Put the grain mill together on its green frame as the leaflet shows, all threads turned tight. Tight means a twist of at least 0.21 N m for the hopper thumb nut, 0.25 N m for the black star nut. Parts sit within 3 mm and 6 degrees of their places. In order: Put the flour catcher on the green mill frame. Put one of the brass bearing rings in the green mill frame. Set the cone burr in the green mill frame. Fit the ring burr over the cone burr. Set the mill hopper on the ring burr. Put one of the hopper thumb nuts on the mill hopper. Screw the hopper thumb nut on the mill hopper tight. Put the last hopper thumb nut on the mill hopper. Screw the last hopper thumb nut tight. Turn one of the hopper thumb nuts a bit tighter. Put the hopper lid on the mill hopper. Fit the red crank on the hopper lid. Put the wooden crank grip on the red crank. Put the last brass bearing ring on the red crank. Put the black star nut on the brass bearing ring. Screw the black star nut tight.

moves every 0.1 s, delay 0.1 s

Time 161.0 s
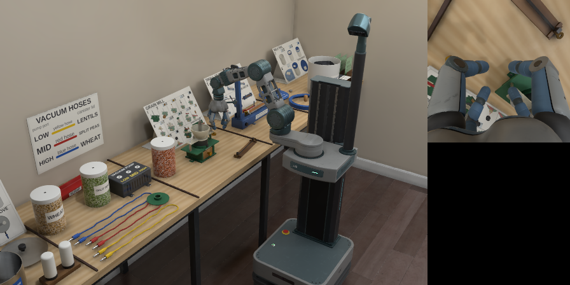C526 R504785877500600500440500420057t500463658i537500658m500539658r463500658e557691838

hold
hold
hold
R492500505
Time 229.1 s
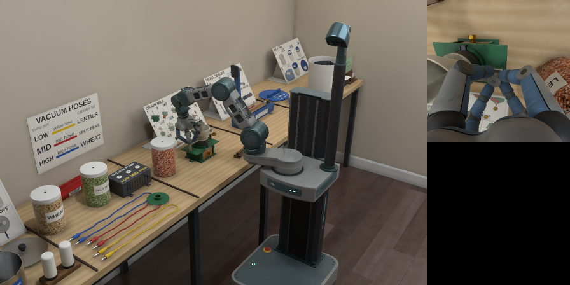C526 R465785827515598516401516497019t500476657i512500656m500514656r474500656e509696781

R499499502501516500500
Rt500523488i469500478m500472480
hold
R502499502500501500500
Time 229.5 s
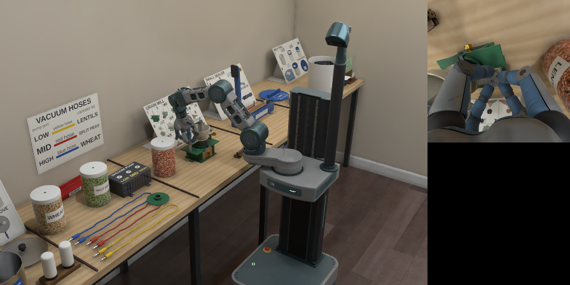C526 R464785827518598513403516516016t500476656i510500655m500511655r474500657e507698781

hold
R501500500500500500500
Rm499474481r534500479
hold
Rm499474481r535499479
Ri471499479m498474482r535499479
R500500500i471499479m498474482r535499479
Ri471499479m498474482r535499479
Ri471499479m498474482r535499479
Rm500475482
Rt500516493i481500487m500483489r524500488
Rt500504499i496500498m500497498r506500498
Rt500498500i503500500m500503500r498500500
Rt500497500i504500500m500505500r497500500
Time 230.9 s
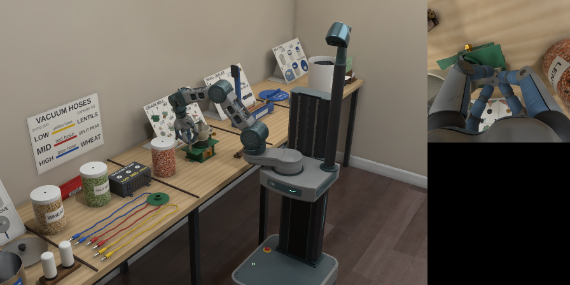C526 R464785827518597513402516516018t500474657i511500656m500512655r472500657e507698781

Rt500495499i509500500m500509500r495500500
Rt500494500i518500501m500516501r494500500
Ri515500501r496500500
Rt500501500i510500501m500509501r501500500
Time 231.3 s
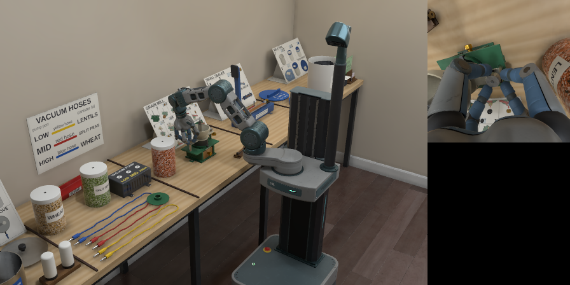C526 R464785827518597513403516516036t500468657i523500656m500523656r467500657e507698781

R501499500500495500500t500503501r504500501
R503499500500481500500m500501501
R505499500500467500500r503500500
R505499499500461501500
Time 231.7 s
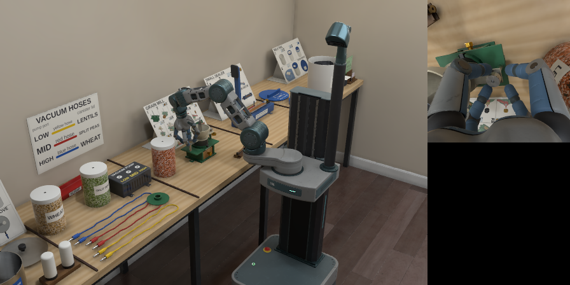C526 R464785827515597516401516498040t500471658i529500657m500529657r469500658e511695780

R503499498500465501500t500506500i496500501m500496501r506500500
R501499499500479500500m500496500r505500500
Rt500506499i496500500m500495500r505500500
Rt500501500i495500500m500494500r500500499
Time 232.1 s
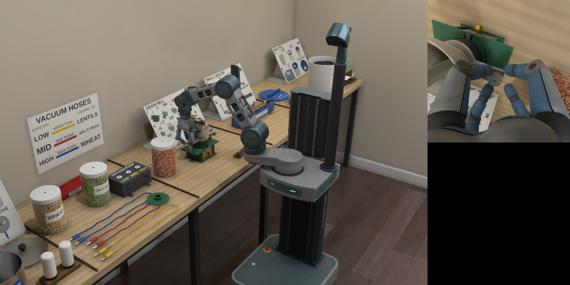C526 R465784826507598521410516459033t500475658i526500658m500526658r473500658e515691779

Ri494500500
Rm500495500
Ri495500500m500495500
R500500500t500501499i494500500m500494500
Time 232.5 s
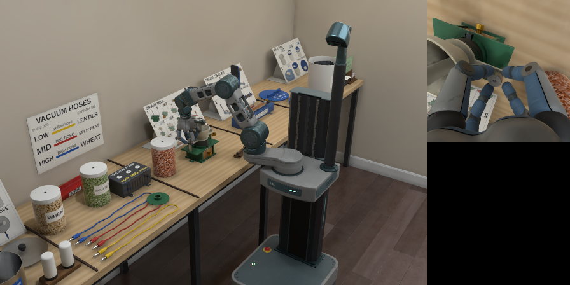C526 R465784826507598521410516459027t500474658i521500658m500521658r473500657e515691779

Ri494500500m500495500r499500500
Ri494500500m500494500
Ri494500500m500497500
Rt500508497i490500495m500490495r509500497
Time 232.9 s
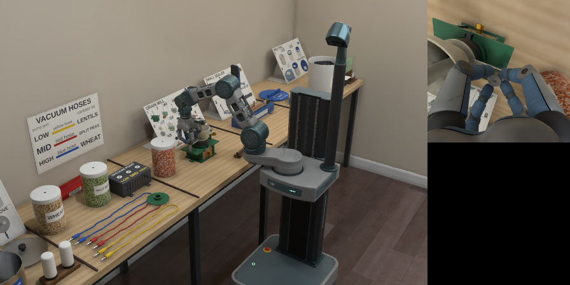C526 R465784826507598521410515459022t500474658i515500659m500516658r472500657e515691779

Rt500517492i477500485m500477485r523500489
Rt500525487i466500474m500467476r534500481
R499499501500503500500t500524487i465500473m500467476r534500480
R498499502500513500500m500469477
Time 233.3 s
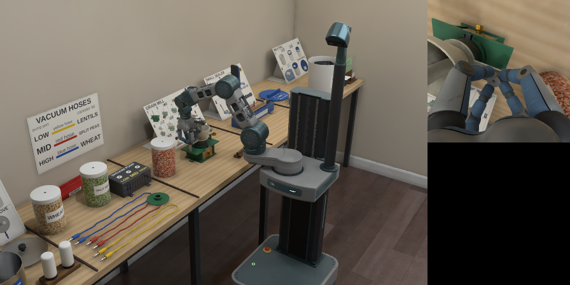C526 R465785826508598520410516460017t500477657i514500658m500513656r474500656e515691779

R498499502501523500500
R498499503501528501500
R498499503501529501500t500524487i471499478m500470478
R499499503501529500500
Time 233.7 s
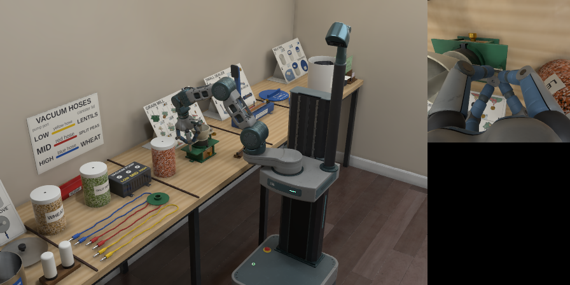C526 R464785826514598516401515493017t500476657i511500656m500512656r474500656e510695780

R499499503501526500500
R500498502501516500500
Ri471499479m500472480r534499480
Ri472499479r534499480
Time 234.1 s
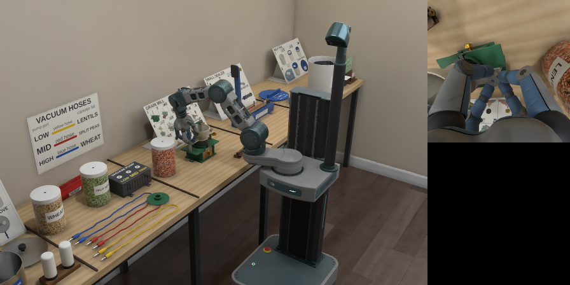C526 R464785827518598513402516514017t500475657i511500656m500511656r474500656e507698781

Ri472499479r534499479
Rt500523488i474498482m499475483r531499482
R503498503500505500500t500511495i488499493m500488493r515499493
R504497504501506500500t500499500i501500500m500501500r499500500
R505497503501495500500t500498500i502500500m500503500r497500500
R507497502501478500500t500501500i500500499m500500499r499500500
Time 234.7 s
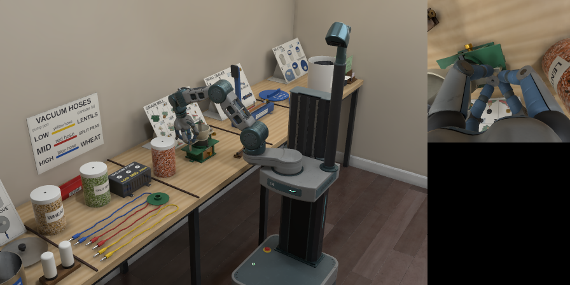C526 R464785827518597514402516515021t500473658i513500656m500513656r473500657e508697781

R505491499500477500500t500499500i500500499m500500499r499500500
R501482497500488500500t500494500i506500499m500505499r494500500
R500474497497497503500t500496500i516500500m500515500r496500501
R500471496492500506500r499500501
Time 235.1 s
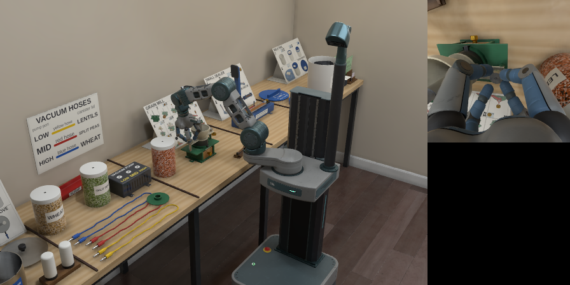C526 R465779826513598517402515490029t500470658i517500656m500518656r469500657e513693779

R502470497488500508500i511500501m500510501
R504472498487500509500r501500500
R513475501490500507500m500501500
R524476505
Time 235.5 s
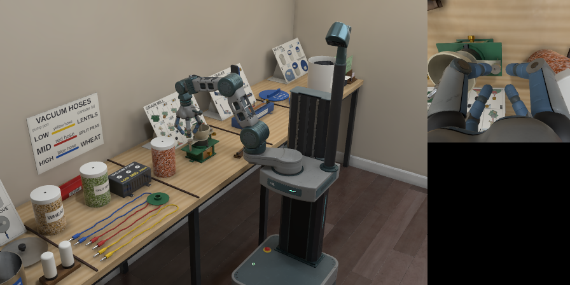C526 R466767825502600502401502489042t500469658i531500657m500530657r469500657e523688782

R533475509
R539473512
R541477520
R539486530
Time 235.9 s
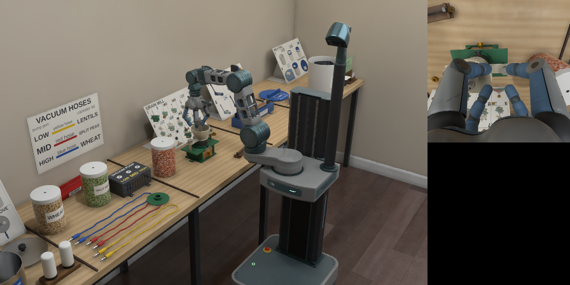C526 R480757829500600500401500489042t500469658i531500657m500531657r469500657e534684781

R535494538
R532499541
R527506543
R519513545
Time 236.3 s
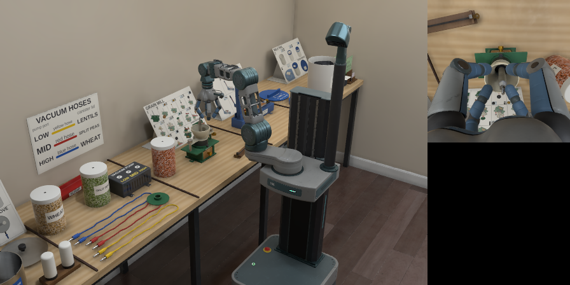C526 R494754845500600499401500489042t500469658i531500657m500531657r469500657e538684790

R510521546500500501500
R503527544499500502500
R499534535494500505500
R496540523489500509500
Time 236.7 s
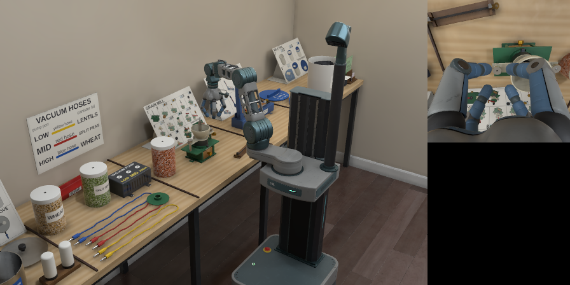C526 R498764864499600497401498489042t500469658i531500657m500531657r469500657e536691807

R496539511488501510500
R496534502491501508500
R495527497495500505500
R496522495t500501500m500499500r501500500
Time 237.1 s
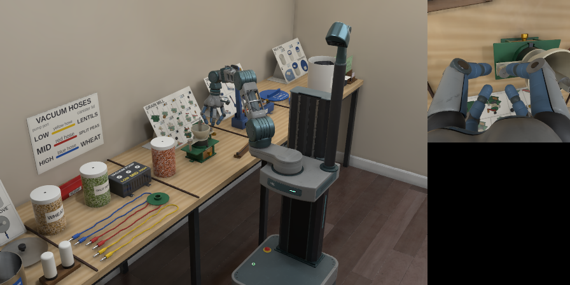C526 R496779868488598483401486491042t500469658i531500657m500531657r469500657e539699821

R497514497499490501500t500503499i497500499m500497499r504500499
R497505499500474501500t500506498i492500497m500491497r509500497
R497501501500473500500t500502499i497500499m500497499r503500499
R499500500500486500500t500498501i501500501m500501501r498500501
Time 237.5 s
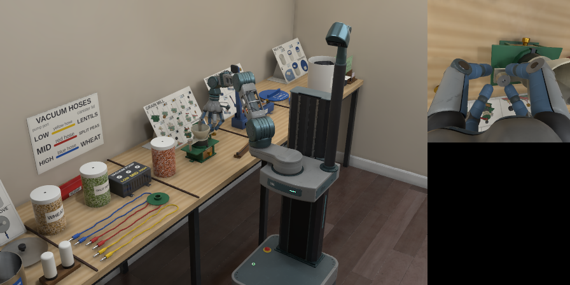C526 R495784867491597479406484468035t500473656i527500656m500527656r474500656e537702824

Ri503500502
Rt500498501m500503502
hold
R499500500t500505500i495500500r504500500
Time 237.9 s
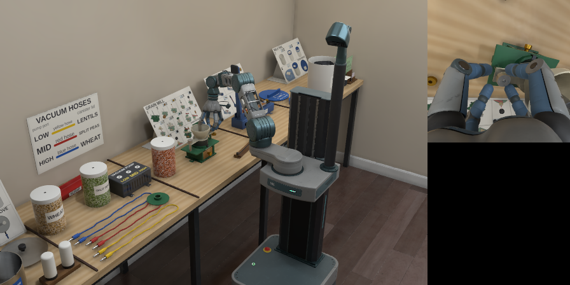C526 R495784867492597479409485462041t500471657i530500657m500531658r471500657e536702824

R498500499500498500500m500499499
R497501498501499501500t500505500i495500500r505500500
R499501498501510501500t500505500i495500500r505500500
R501500498500521500500t500505500i500500499r504500500
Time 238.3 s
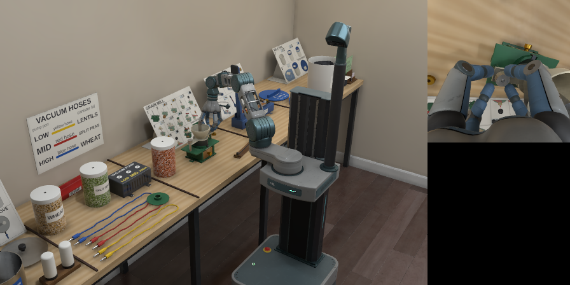C526 R494785866491597480407484466034t500476658i526500658m500530657r476500657e536701823

R502500499500527500500t500505500i501500500r505500500
R501500499500527500500t500505500r505500500
R501499498500527500500t500505500r505500500
R502500499500524500500t500501499r505500500
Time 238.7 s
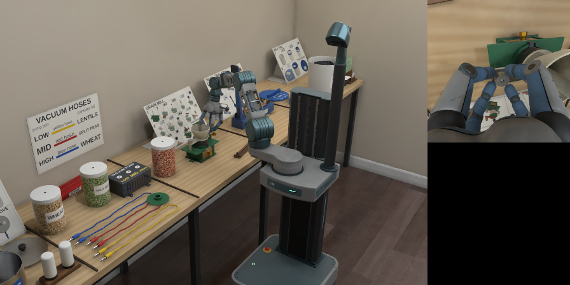C526 R495784866484597484401484504029t500481658i527500658m500530657r482500657e538698819

R500500499500515500500t500500499r505500500
R499500499i499500499r505500500
Rt500504499i494500498m500496499r504500498
Rt500512495i482500492m500484494r515500491
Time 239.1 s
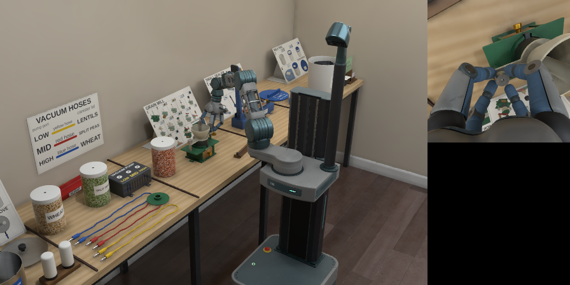C526 R495784866482597487403484518029t500481658i527500658m500529657r485500658e539696816

Rt500520489i470500484m500472486r527500482
Rt500521488i468500482m500472485r530500480
Rt500509495i487500494m500489495r513500493
Rt500499500i502500500m500503500r498500500
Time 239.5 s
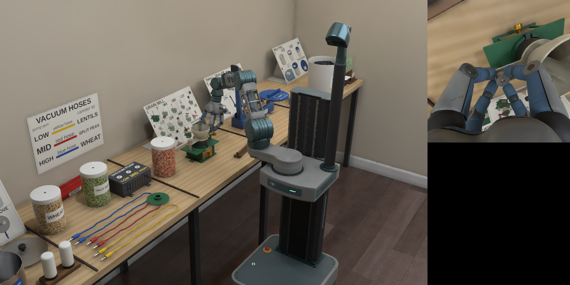C526 R495785866483598487403485517024t500482657i525500657m500525656r486500657e538696816

Rt500497500i504500500m500505500r496500500
Rt500495500i506500500m500507500r494500500
Rt500489500i509500500m500510501r485500500
Rt500491500m500505501
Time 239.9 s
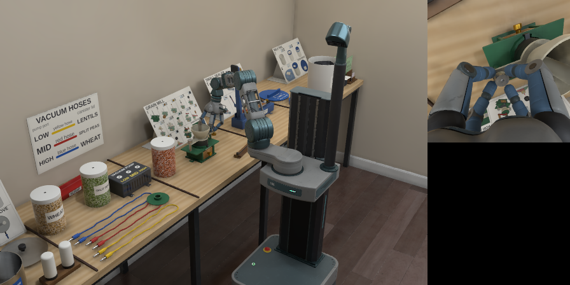C526 R495784866482597487403484517036t500476657i529500657m500532656r479500657e539696817

Ri508500500m500500501r491500500
R499500499500499500500i507500501m500495501r498500500
R498500500501487500500i507500501
R497500501501471500500m500497500
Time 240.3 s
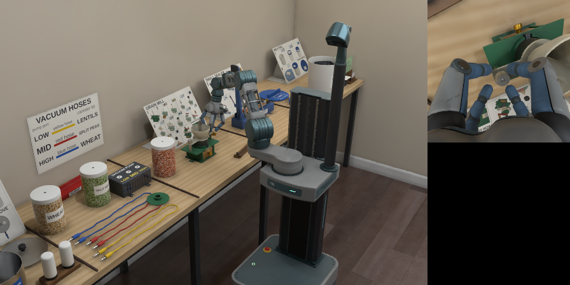C526 R495784866482597485402484510041t500470657i535500657m500530657r470500657e539697818

R497500502500462500500i501500500
R498500503500461500500t500503500i497500500m500496500r503500500
R499500502500473500500t500505500i495500500m500495500r504500500
R499500500i495500500r504500500
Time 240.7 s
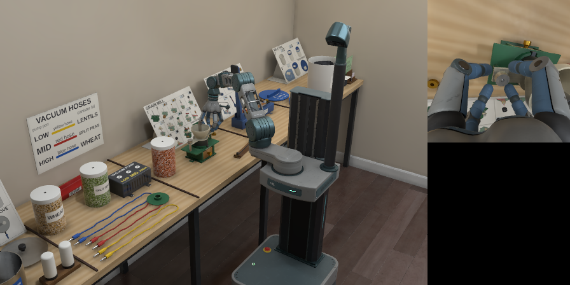C526 R494784866492597479409484461035t500473657i535500657m500527657r473500657e536702824

R500500500500498500500t500505500i495500500m500495500r504500500
Rt500505500i495500500m500499500r504500500
Rt500505500i495500500r504500500
Rt500505500i495500500m500500499r504500500
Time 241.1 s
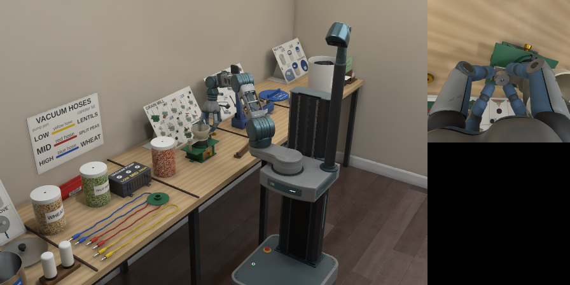C526 R494784866492597479410484459028t500479657i530500657m500525658r477500657e536703824

Rt500505500i495500500r504500500
Rt500505500i495500500r504500500
Rt500505500i498500500r504500500
Rt500500499i500500499r504500500
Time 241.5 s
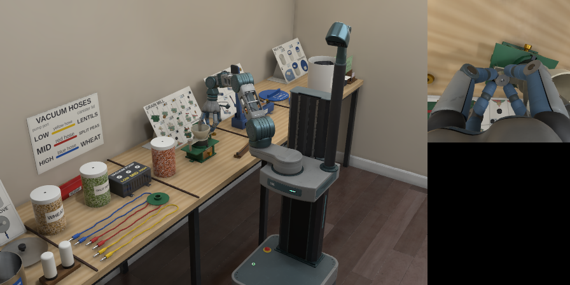C526 R494784866492597479410484460024t500483658i526500658m500526657r482500657e536702824

Rt500499499i500500499m500499500r505500500
Rr502500500
Rt500509496i487500495m500488495r511500494
Rt500517492i475500488m500477488r522500486
Rm500478489
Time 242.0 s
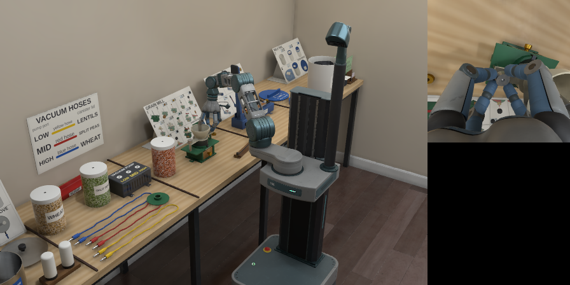C526 R494785866492597479410484460021t500485656i526500657m500525657r483500658e536702824

R500500499500501500500t500517492i473500486m500475487r526500484
R501500499500509500500t500518490i469500483m500473485r529500481
R502500498500519500500t500521488i466500480m500470482r532500478
R502500497499526500500t500522486i463500477m500467479r534500475
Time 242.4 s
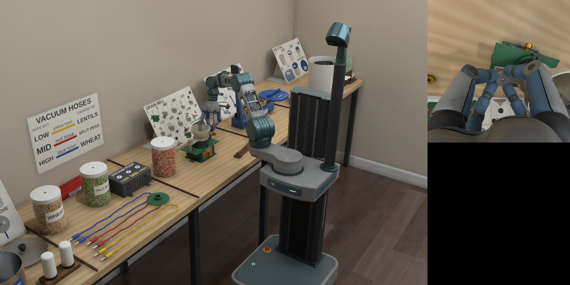C526 R494785867490598480407484467018t500487656i526500657m500524656r484500657e537701822

R502500497499528499500
R501499496499528499500t500519488m500466479r532500477
R500499496500527500500m500465478r526500482
R499499496500518500500
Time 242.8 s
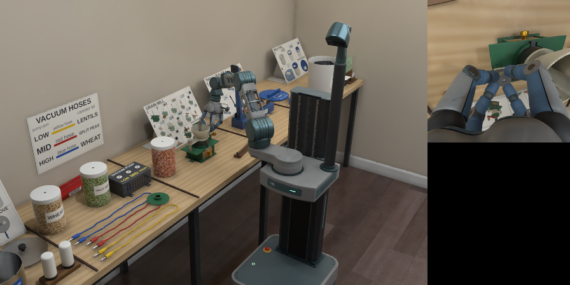C526 R495785866483597485401484506016t500489655i525500657m500524657r490500654e539697817

R498499497500508500500
hold
Ri463501477m501465478r525501482
hold
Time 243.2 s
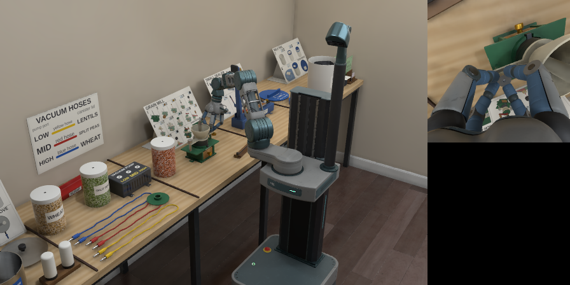C526 R496785866482597487403484517016t500489655i525500657m500524657r489500655e539696816

R500500499i463501477m501465478r525501483
Ri463502477m501465478r525502483
Ri463502477m501466479r525502483
Ri463502477m502466479r524502483
R500500500i463502476m502466478r524502483
Ri463502476m502465478r524502483
Rt501518489i462502476m502465478r524503484
Rt501518489i462503476m502465478r524503484
Rt501515491i469502482m502471483r519502488
Rt500506497i487501495m501488495r508501496
Rt500499500i501500500m500501500r499500500
Rt500496500i503500500m500503500r496500500
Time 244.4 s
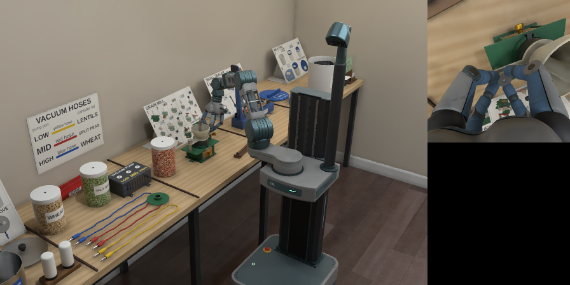C526 R496785866482597487403484517017t500489655i526500657m500525657r489500655e539696817

Rt500495500i504500500m500504500r495500500
Rt500484501i509500500m500509500r484500501
Ri509500500m500509500r486500502
Rt500489502i503500500m500504500r489500502
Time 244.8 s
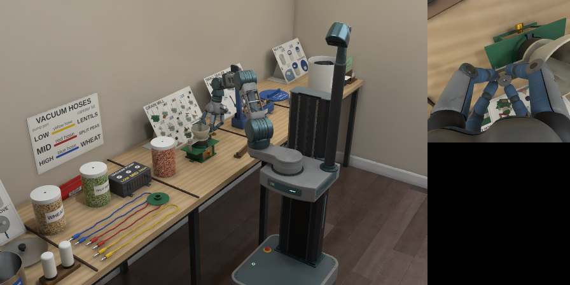C526 R496785866482597487403484517035t500478656i533500658m500532657r479500656e539696817

R500499499500498500500i496500500m500497500r495500501
R498499500500485500500i493500500m500494500r497500501
R495499501500470500500
R495500502500462500500
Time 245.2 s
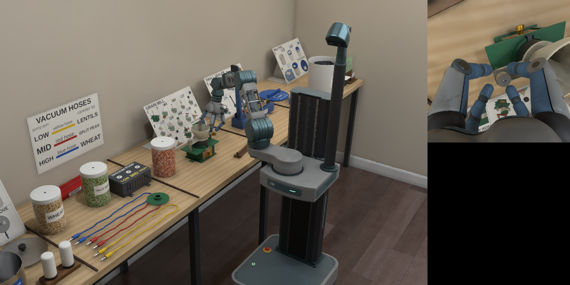C526 R495785866484597484401484503041t500471657i531500658m500531657r472500657e538698819

R496500501500461500500t500505500i495500500m500496500r504500500
R498500500500474500500i495500500m500496500r505500500
Rt500505500i495500500m500496500r505500500
R500500500500499500500t500505500i499500499m500496500r505500500
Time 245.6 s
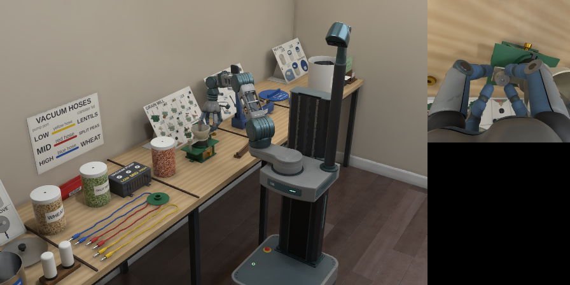C526 R494785866492597479410484460033t500475657i527500658m500527657r475500657e536702824

Rt500505500i500500499m500496500r505500500
R500500501t500505500m500496500r505500500
Rt500505500m500501500r505500500
Rt500505500r505500500
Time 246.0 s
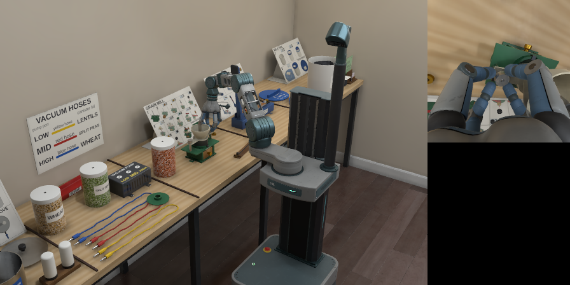C526 R494785866492597479410484460024t500481658i528500658m500524658r480500657e536702824

Rt500501500r505500500
Rt500499500r505500500
Rt500502499m500498499r501500499
Rt500511495i486500494m500486494r513500493
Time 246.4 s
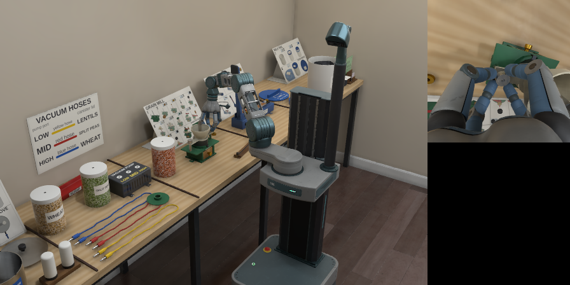C526 R494784867492597479410484460025t500482658i528500658m500526658r484500658e536702824

Rt500519490i472500486m500473486r526500483
Rt500524485i463500478m500464478r535500474
R501499499500501500500r535500474
R501499499500510500500
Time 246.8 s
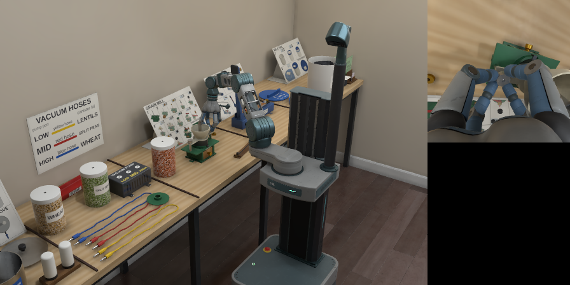C526 R494785867492598479410484460018t500486656i526500657m500523657r485500657e536702823

R502499498499521500500t500521487
R503499497499527500500
R503499497499528499500
R502499497499529499500
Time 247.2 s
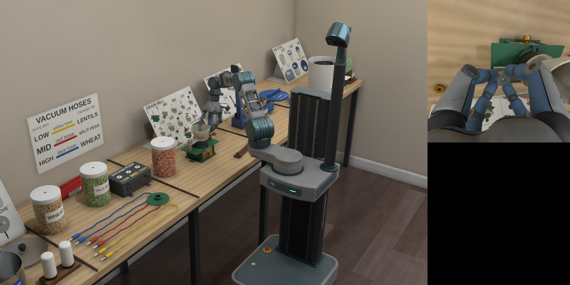C526 R495785867485598483402484491018t500487656i527500657m500524657r489500655e538699820

R501499497499527500500t500520488i463500478r528500480
R500499497499518500500
hold
hold
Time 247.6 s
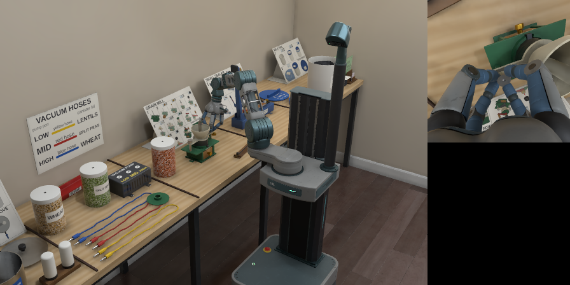C526 R495785866482597487403484517018t500487656i527500657m500524657r489500655e539696816

Rt500516491i470501483m500471483r523501485
Rt500506497i488500495m500488495r509500495
Rt500499500i501500500m500501500r499500500
Rt500497500i503500500m500503500r497500500
Rt500496500i505500500m500504500r496500500
R499500499500500500500t500486500i509500499m500509499r485500500
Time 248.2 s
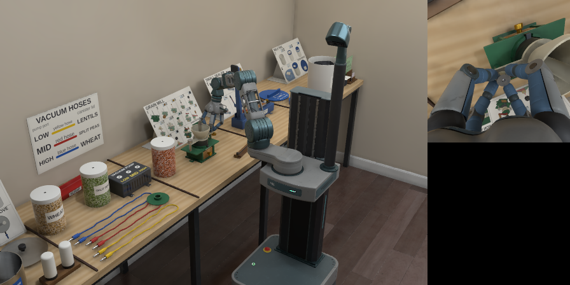C526 R495785866482597487403484517025t500483656i530500657m500527657r485500656e539696816

R499500499t500484501i506500500m500507500r483500501
Rt500486501m500501500r487500501
R499500499500498500500t500496501m500497500r495500501
R498500500500485500500t500502500i504500501
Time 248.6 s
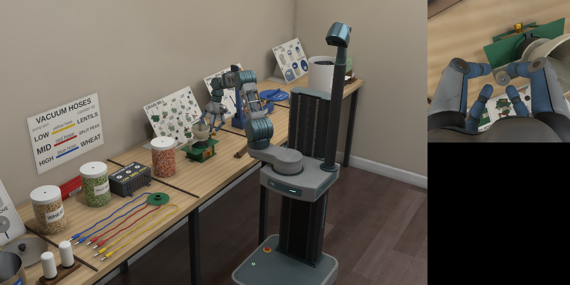C526 R495784866482597487403484516045t500468657i533500657m500531657r470500657e539696817

R497500501500470500500t500503500m500498500
R497500503500462500500i500500501
R498500502500462500500t500504500i496500500m500496500r504500500
R498500501500474500500t500504500i495500500
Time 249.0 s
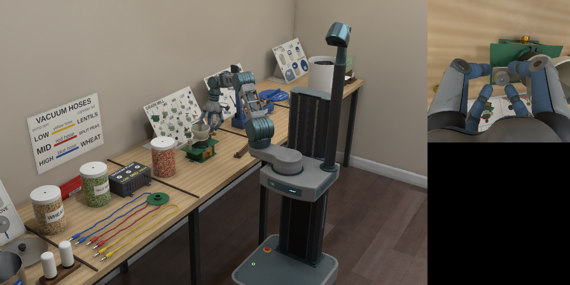C526 R494784866490597480406484468039t500471657i535500658m500529657r471500657e536702823

Rt500504500i494500499m500496500r504500500
Rt500504500i495500500m500496500r504500500
Rt500504500i495500500m500496500r504500500
Rt500504500i496500500m500501500r504500500
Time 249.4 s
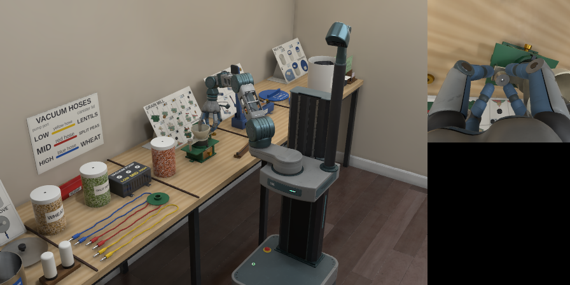C526 R494784866492597479410484460030t500477657i529500657m500525658r476500657e536703824

R501500500500500500500t500504500i495500500m500501500r504500500
Rt500504500i495500500r504500500
Rt500504500i501500500r504500500
Rt500504500r504500500
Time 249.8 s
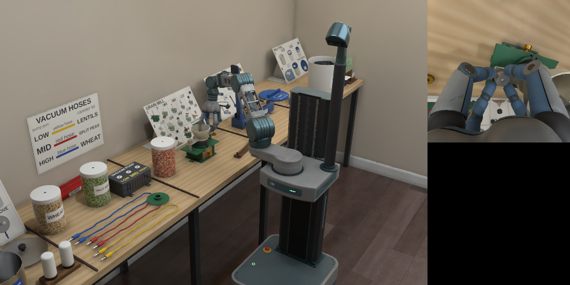C526 R494784866492597479410484460026t500481657i526500658m500527658r480500657e536703824

Rt500504500i501500499r504500500
Rt500505500r504500500
Rt500499500r504500500
Rt500503498i495500498m500494498r504500498
Rt500512493i481500492m500479491r518500490
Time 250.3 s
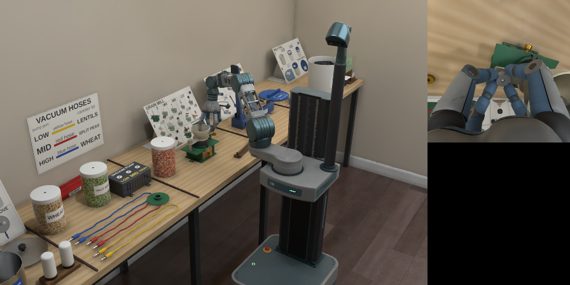C526 R494784867492597479410484460023t500484657i527500657m500526658r484500657e536703824

Rt500518490i473500487m500472486r525500484
R500500499500501500500i475500487
R501500499500510500500r525500484
R502500498500520500500i474500486m500473485r527500483
R502500498500526500500t500519489i470500483m500470482r530500479
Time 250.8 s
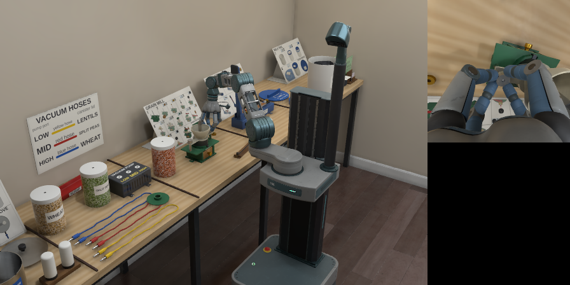C526 R494785867490598480406484469019t500486656i526500657m500525657r484500657e537701822

R502499497499527500500t500519488i467500480m500467479r533500476
R500499496499527500500t500518488i465500479m500464477r528500479
R499499496500526500500r527500481
R498499496500518500500t500516490i466500479m500463476r525500482
